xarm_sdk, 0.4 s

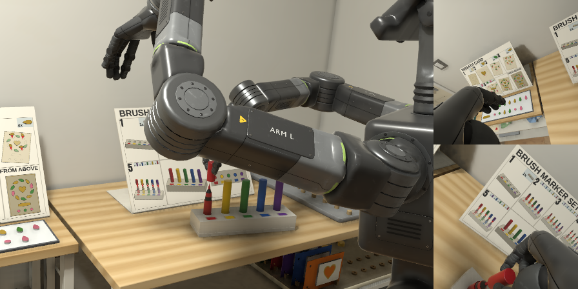R 518 0 171, 3 -2 -100, 93 -36 3, 7, tips 15 31 124, 16 61 125, 6 45 62, -10 43 56, -22 41 51. L 499 284 417, 0 0 -100, -100 0 0, 96, tips 15 12 123, 21 -106 124, 4 -106 125, -13 -107 122, -28 -104 102. Base. Camera -176 999 543, 55 -80 -25, -81 -58 8
right.set_servo_cartesian([518.1, -0.4, 170.9, 178.3, 0.5, 69.1])
right.set_gripper_position(63)
right.move_thumb(15.4, 30.8, 124.0)
right.move_index(15.6, 61.3, 125.1)
right.move_middle(6.5, 44.6, 62.3)
right.move_ring(-10.5, 43.3, 55.7)
right.move_little(-21.9, 41.4, 50.7)
left.set_servo_cartesian([499.4, 284.0, 416.7, 179.9, 0.0, -90.0])
left.set_gripper_position(850)
left.move_thumb(15.0, 12.0, 123.1)
left.move_index(21.1, -105.7, 124.2)
left.move_middle(4.0, -106.2, 125.3)
left.move_ring(-12.6, -106.9, 121.5)
left.move_little(-28.2, -104.4, 102.2)
base.move(0.0, 0.0, 0.0)

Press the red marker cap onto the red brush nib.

right.set_servo_cartesian([518.8, 1.9, 165.9, 178.0, 0.0, 69.1])
right.set_gripper_position(0)
right.move_thumb(16.2, 38.0, 122.0)
right.move_index(16.4, 54.2, 123.3)
right.move_middle(6.4, 44.7, 62.4)
right.move_ring(-10.7, 43.6, 55.5)
right.move_little(-21.4, 41.4, 50.6)
left.set_servo_cartesian([499.0, 282.5, 417.4, 179.9, 0.1, -90.0])
base.move(0.1, 0.0, 0.0)
